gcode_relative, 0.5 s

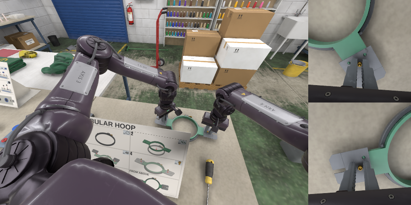R 575 -6 37, 0 0 -100, -16 99 0, 13. L 507 237 38, 0 0 -100, -94 33 0, 8. Base. Head 34 46. Camera 124 46 624, 57 39 -72, 56 -83 0

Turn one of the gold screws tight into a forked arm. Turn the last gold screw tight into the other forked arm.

T1 G91 G1 X0.5 Y0.5 Z1.4 A0.1 B0.0 C-0.2 S12.7
T2 G91 G1 X0.1 Y-0.3 Z1.7 A0.0 B0.0 C0.0 S22.8
